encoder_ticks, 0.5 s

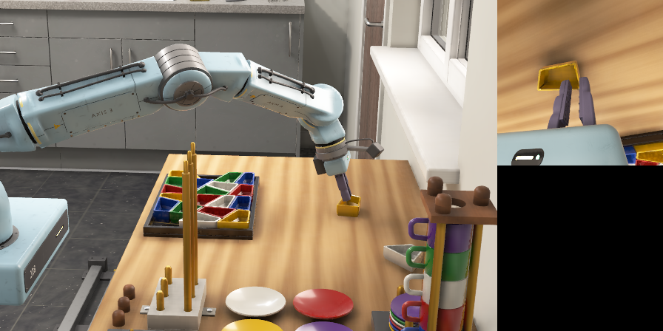R joints -15 70 26 48 -60 64 -145, 758 276 53, 32 -5 -95, -15 -99 0, 13. Torso joints 513. Base. Camera 632 -1364 678, -5 94 -33, 100 5 1
1878,2841,2344,2597,1365,2771,399,13,513,0,0,2048

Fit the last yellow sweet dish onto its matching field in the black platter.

1879,2849,2343,2605,1363,2748,413,13,513,0,0,2048
